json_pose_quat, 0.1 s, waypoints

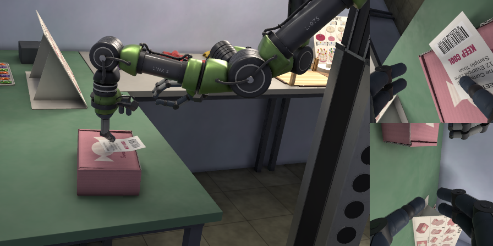R 468 -124 165, 92 -8 -39, 39 22 89, 16, tips 0 -17 146, 12 16 147, -12 16 146. L 591 8 129, -32 -57 -76, 37 66 -65, 71, tips 0 47 146, 12 -41 146, -12 -41 147. Base. Camera 662 1207 650, -19 -90 -38, -98 16 13
{"right": {"position": [0.468, -0.124, 0.165], "rotation": [0.453, 0.538, 0.635, 0.320], "gripper": 0.016, "thumb": [0.000, -0.017, 0.146], "index": [0.012, 0.016, 0.147], "middle": [-0.012, 0.016, 0.146]}, "left": {"position": [0.591, 0.008, 0.129], "rotation": [0.087, -0.238, -0.908, 0.334], "gripper": 0.071, "thumb": [0.000, 0.047, 0.146], "index": [0.012, -0.041, 0.146], "middle": [-0.012, -0.041, 0.147]}, "base": [0.000, 0.000, 0.000]}

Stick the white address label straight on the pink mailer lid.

{"right": {"position": [0.468, -0.123, 0.164], "middle": [-0.012, 0.015, 0.147]}, "left": {"position": [0.552, 0.008, 0.116], "rotation": [0.090, -0.235, -0.907, 0.338], "gripper": 0.067, "thumb": [0.000, 0.043, 0.145]}, "base": [0.000, 0.000, 0.001]}
